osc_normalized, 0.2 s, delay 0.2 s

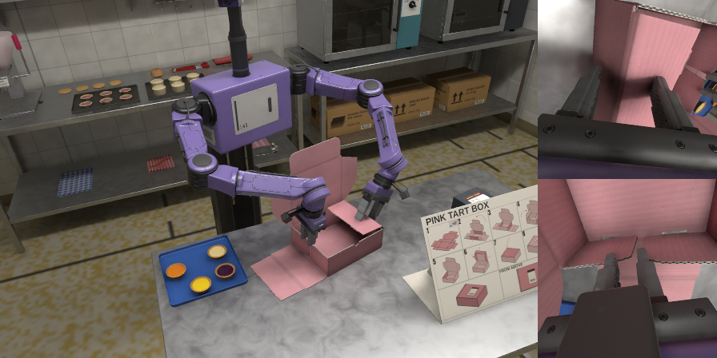R 536 -104 928, -18 2 -98, 98 -4 -18, 24. L 579 114 928, -2 -52 -86, -4 -85 52, 60. Base. Camera 1356 -783 1838, -70 47 -54, 59 81 -7

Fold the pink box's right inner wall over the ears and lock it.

[0.000, 0.000, 0.000, 0.000, 0.000, 0.000, 0.42, 0.020, -0.052, -0.047, 0.108, 0.007, -0.031, -0.34, 0.000, 0.000, 0.000]
